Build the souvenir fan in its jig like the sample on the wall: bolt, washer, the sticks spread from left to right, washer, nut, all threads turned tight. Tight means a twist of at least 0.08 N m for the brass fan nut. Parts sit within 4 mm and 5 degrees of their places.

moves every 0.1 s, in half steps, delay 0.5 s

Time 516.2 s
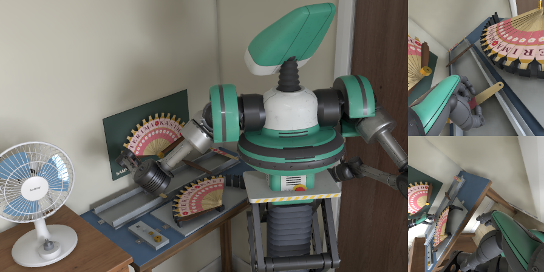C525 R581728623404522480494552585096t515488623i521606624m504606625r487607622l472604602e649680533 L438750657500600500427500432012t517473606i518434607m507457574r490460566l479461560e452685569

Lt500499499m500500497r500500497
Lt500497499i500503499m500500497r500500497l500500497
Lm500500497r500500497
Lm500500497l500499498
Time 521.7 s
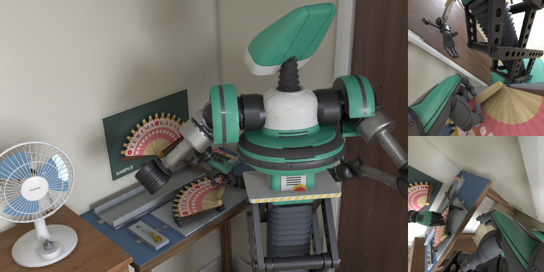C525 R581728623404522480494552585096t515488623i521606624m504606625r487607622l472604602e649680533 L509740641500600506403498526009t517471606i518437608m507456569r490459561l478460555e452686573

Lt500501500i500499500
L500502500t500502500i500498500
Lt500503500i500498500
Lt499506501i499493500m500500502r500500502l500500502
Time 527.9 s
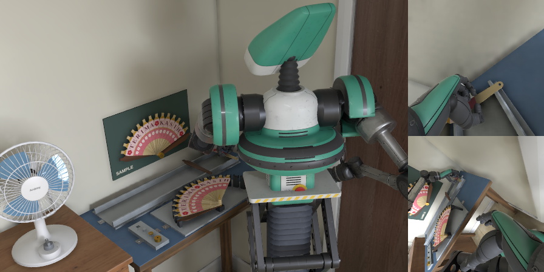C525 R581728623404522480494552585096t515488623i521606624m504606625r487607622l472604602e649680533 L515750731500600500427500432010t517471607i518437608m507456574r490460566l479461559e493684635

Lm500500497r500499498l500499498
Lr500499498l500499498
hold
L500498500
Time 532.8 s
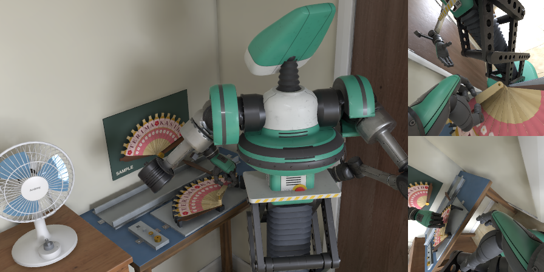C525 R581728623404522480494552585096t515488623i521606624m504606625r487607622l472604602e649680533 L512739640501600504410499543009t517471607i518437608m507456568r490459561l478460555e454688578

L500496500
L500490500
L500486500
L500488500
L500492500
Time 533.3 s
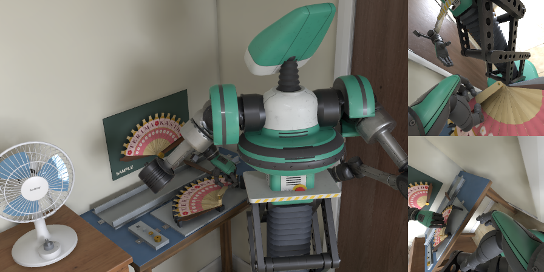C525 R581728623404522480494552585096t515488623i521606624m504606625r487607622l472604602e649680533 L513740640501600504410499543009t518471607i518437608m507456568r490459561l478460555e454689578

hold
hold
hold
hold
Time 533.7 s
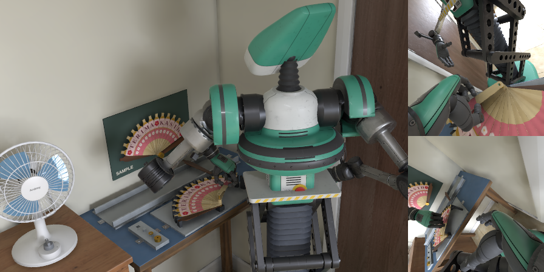C525 R581728623404522480494552585096t515488623i521606624m504606625r487607622l472604602e649680533 L513738640501600504410499543009t518471607i518437608m507456568r490459561l478460555e453688579

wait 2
L500504500500498500500
L500508500503498499500
L498512499
L498512499
L500510500e507508495
L502508501
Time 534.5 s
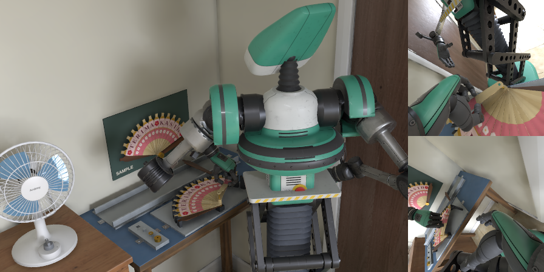C525 R581728623404522480494552585096t515488623i521606624m504606625r487607622l472604602e649680533 L513737640501600504410499543009t518471607i518437608m507456568r490459561l478460555e453688579

hold
L500502500
hold
hold
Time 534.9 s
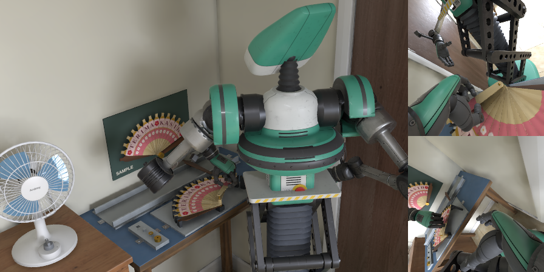C525 R581728623404522480494552585096t515488623i521606624m504606625r487607622l472604602e649680533 L512740640502600506409499542009t518471607i518437608m507456568r490459561l478460555e454688577

L500504500
L500508500
L500512500497498501500
L500512500t500499499i500503498
Li500501500
Lt500501500i500499500
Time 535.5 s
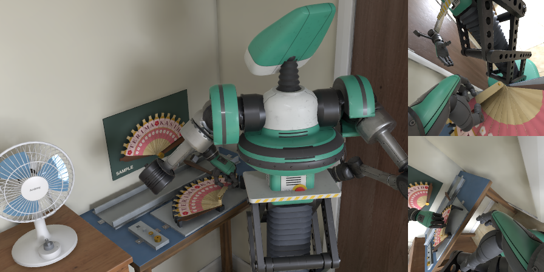C525 R581728623404522480494552585096t515488623i521606624m504606625r487607622l472604602e649680533 L512740640502600506409499542009t518471607i518437608m507456568r490459561l478460555e454689577

Lt500502500
Lt500503500i500498500
Lt499506500i499493500m500500503r500500502l500500502
Lt499504500m500500504l500501502
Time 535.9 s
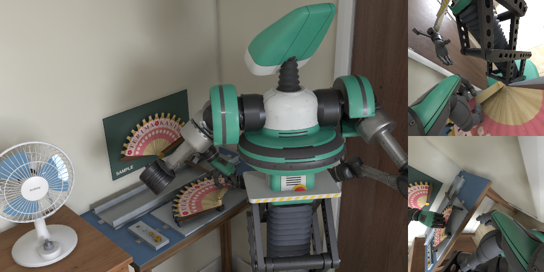C525 R581728623404522480494552585096t515488623i521606624m504606625r487607622l472604602e649680533 L512742640501600504409499542009t518471607i518437608m507456568r490459561l478460555e455690577

Li499496499m500500504r500501503l501501503
Lt500500499m499500503r500500502
Lr500500502l500500502
hold
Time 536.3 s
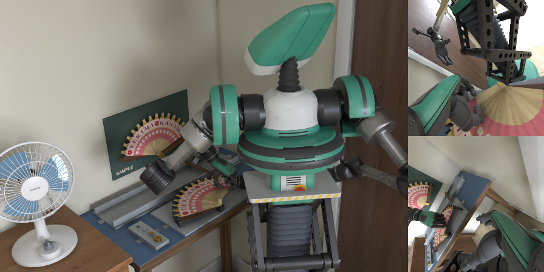C525 R581728623404522480494552585096t515488623i521606624m504606625r487607622l472604602e649680533 L512742640501600505409499542014t517475607i518434608m507456569r490459562l478460556e455690577

Lm500500501l500500501
hold
L500500500r500500501
L500494500
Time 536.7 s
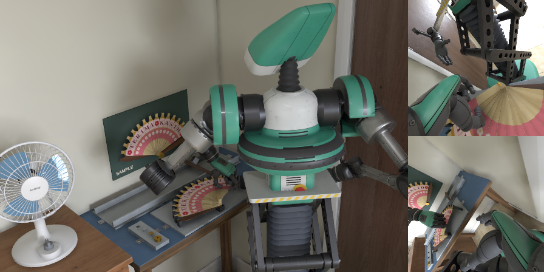C525 R581728623404522480494552585096t515488623i521606624m504606625r487607622l472604602e649680533 L512742640501600504409499542018t517477606i517430608m506456574r491460565l479461560e455690577

L499484502
L497474505500498500500
L493468512500492500500
L489470524500484500500
L485478535498478499500
L481490549498470499500
L477498556498464499500
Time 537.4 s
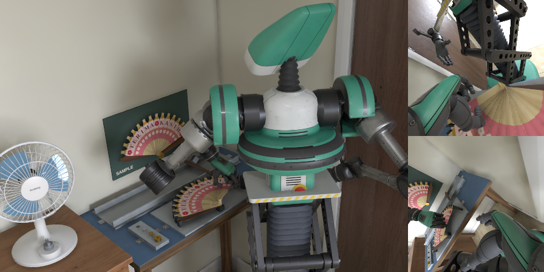C525 R581728623404522480494552585096t515488623i521606624m504606625r487607622l472604602e649680533 L512740640501600505409499542018t517477606i517430608m506456574r491460566l479461560e454689578

L475502559499460502500
L475504559497460501500
L476504562500462500500
L475504559500462500500
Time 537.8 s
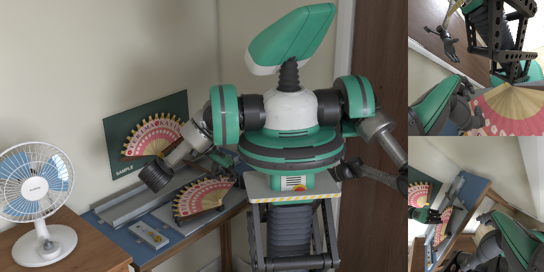C525 R581728622404522480494552585096t515488623i521606624m504606625r487607622l472604602e649680533 L510734646501600504405500530018t517477606i517430608m506456574r491460566l479461560e454689580

L475504559500460500500
L475504559498460499500
L477502560499462502500
L477504560499462502500
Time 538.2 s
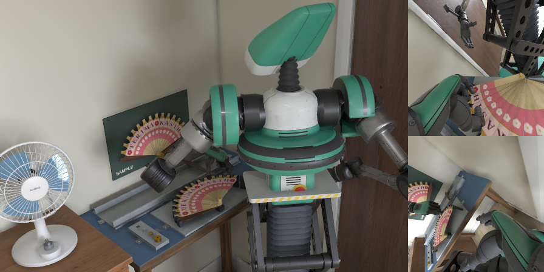C525 R581728623404522480494552585096t515488623i521606624m504606625r487607622l472604602e649680533 L505735658500600503400500502018t517477606i517430608m506456574r491460566l479461560e456691583

L475504559500462500500
L475504559500462500500
L475504559500462500500
L475508559499464502500
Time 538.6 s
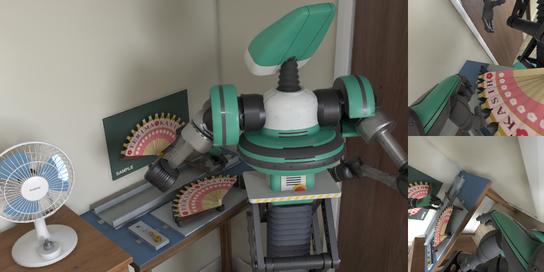C525 R581728622404522480494552585096t515488623i521606624m504606625r487607622l472604602e649680533 L500735671500600502403501474018t517477606i517430608m506456574r491460566l479461560e458692587

L473518554499470502500
L471528550500476500500
L470538543500486500500
L468540538502494501500
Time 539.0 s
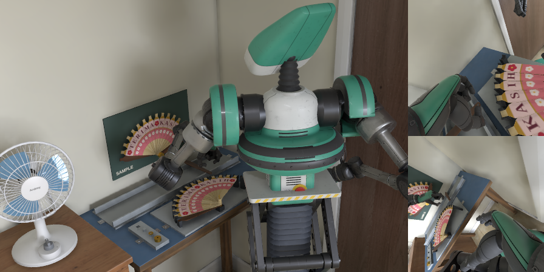C525 R581728623404522480494552585096t515488623i521606624m504606625r487607622l472604602e649680533 L495736684500600501414500449018t517477606i517430608m506456574r491460566l479461560e461694592

L473532529502498501500
L480520521
L486508513
L492502507
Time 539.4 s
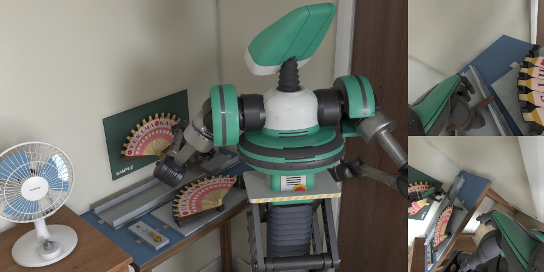C525 R582728623404522480494552585096t515488623i521606624m504606625r487607622l472604602e649680533 L490740695500600500426500433018t517477606i517430608m506456574r491460566l479461560e465695598

hold
L499500502
hold
hold
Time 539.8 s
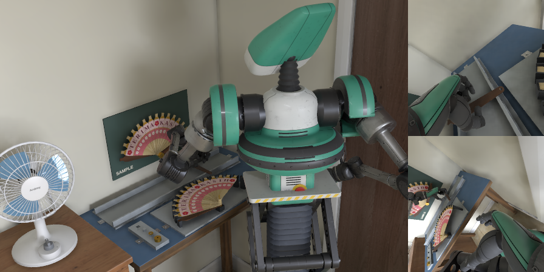C525 R581728623404522480494552585096t515488623i521606624m504606625r487607622l472604602e649680533 L484745701500600500427500432018t517477606i517430608m506456574r491460566l479461560e466694603

hold
L503506499
L503512499
L503518499
L501522498
L501520498
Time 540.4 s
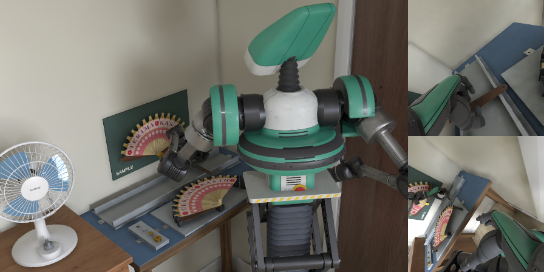C525 R581728623404522480494552585096t515488623i521606624m504606625r487607622l472604602e649680533 L484745701500600500427500432018t517477606i517430608m506456574r491460566l479461560e466694604

L501514498
L500506500500502500500
hold
hold
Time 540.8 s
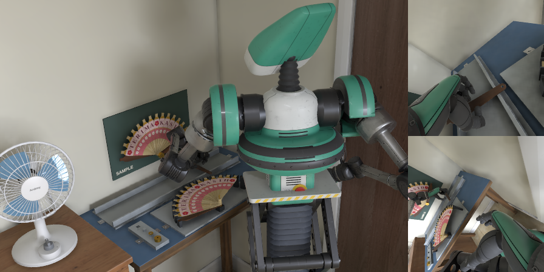C525 R581728623404522480494552585096t515488623i521606624m504606625r487607622l472604602e649680533 L484748701500600500427500432018t517477606i517430608m506456574r491460566l479461560e467695604

Lt500497500i500503500
Lt501495500i501505500
hold
Li500505500
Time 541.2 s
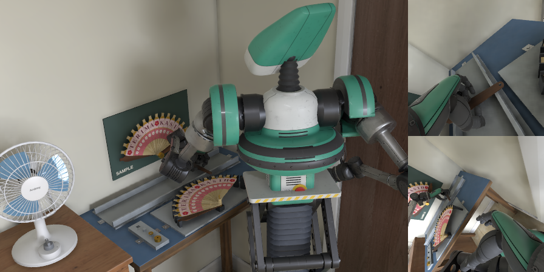C525 R581728623404522480494552585096t515488623i521606624m504606625r487607622l472604602e649680533 L484750701500600500426500432018t517477606i517430608m506456574r491460566l479461560e468695604

Lt500498500i500505500
Lt500498500i501505500
Lt499502500i500501500
Lt500500499i500502498m500500498r500500498l500500499
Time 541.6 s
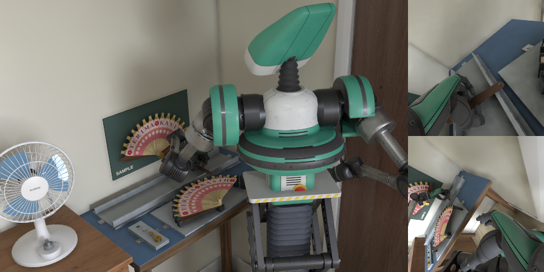C525 R581728623404522480494552585096t515488623i521606624m504606625r487607622l472604602e649680533 L484750701500600500426500432012t517472606i518434608m506456574r491460566l479461560e468695604

Lm500500497r500500497l500500497
Lt500497499i500502499m500500497
Lm500500497r499500497l501500497
Lt500498500m500500497l500499498
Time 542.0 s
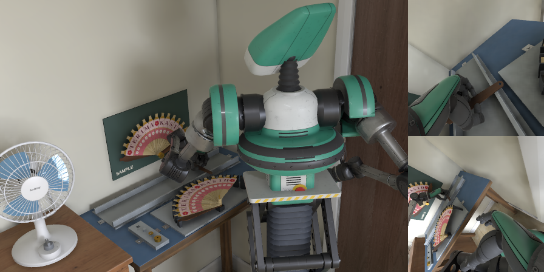C525 R582728623404522480494552585096t515488623i521606624m504606625r487607622l472604602e649680533 L484750701500600500427500432010t517472606i518437608m506456574r491460566l479461560e468695604

Lr500499498
L500500500
L500494500
L500484500
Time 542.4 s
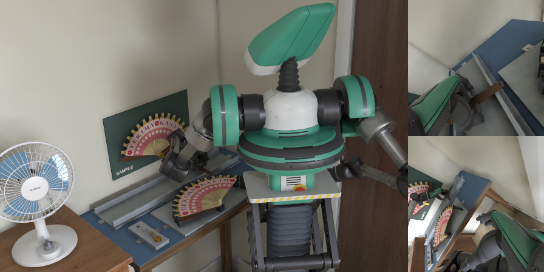C525 R581728623404522480494552585096t515488623i521606624m504606625r487607622l472604602e649680533 L484750701500600500427500432009t518471606i518437607m506456570r490460563l479461557e468695604

L500466500
L500452500
L502444496500502500500
L507446490500508500500
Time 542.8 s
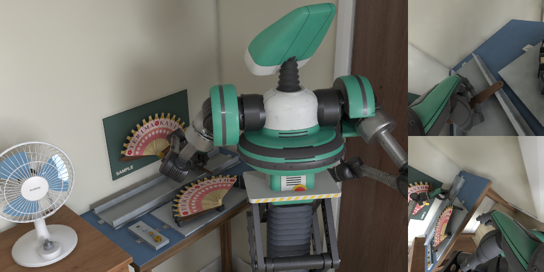C525 R581728623404522480494552585096t515488623i521606624m504606625r487607622l472604602e649680533 L484750701500600500426500432009t518471607i518437608m506456568r490459561l478460555e468695604

L513458475500516500500
L521472461498524499500e492500482
L528486449498532499500
L531496442499536497500
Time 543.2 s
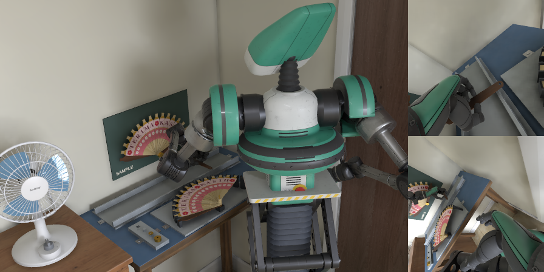C525 R581728623404522480494552585096t515488623i521606624m504606625r487607622l472604602e649680533 L484741701500600500426500433009t518471607i518437608m506456568r490459561l478460555e465693603

L533500438501540498500
L534502437500540500500
L534502437498540499500
L534502437498540499500
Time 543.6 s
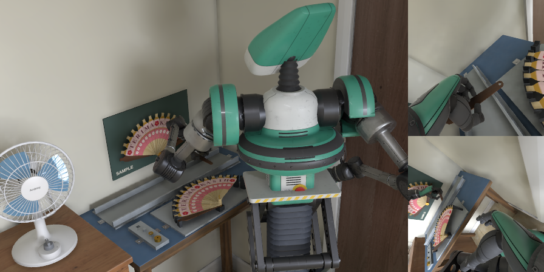C525 R581728623404522480494552585096t515488623i521606624m504606625r487607622l472604602e649680533 L488734693500600500416500445009t518471607i518437608m506456568r490459561l478460555e463693600

L534500437498540499500
L534500437498540499500
L534502437498540499500
L533500438499540497500
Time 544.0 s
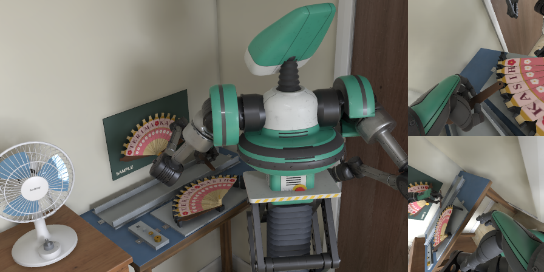C525 R581728623404522480494552585096t515488623i521606624m504606625r487607622l472604602e649680533 L495734680500600500404500471009t518471607i518437608m506456568r490459561l478460555e460693594

L531500437499540497500
L534500437500540500500
L534502437500538500500
L534502437498538499500
